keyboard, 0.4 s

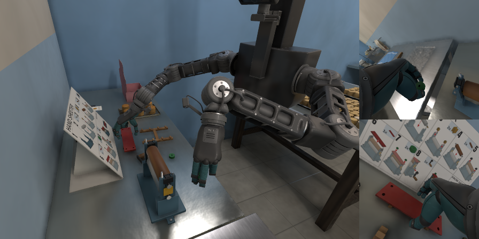R -252 550 840, -1 100 0, -94 -1 -34, 70, tips 14 4 124, 24 89 125, 6 90 125, -10 40 66. L 64 374 382, -1 100 0, 21 0 98, 19, tips 14 -29 124, 24 -64 125, 6 -64 125, -10 -43 55. Base. Camera 588, 1 48 88, 100 -3 0

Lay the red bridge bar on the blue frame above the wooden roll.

R> a2 f15 s1 x27 thumb 0 15 0 index 0 -13 0 middle 0 -13 -1 L> x15 thumb 1 -1 -1
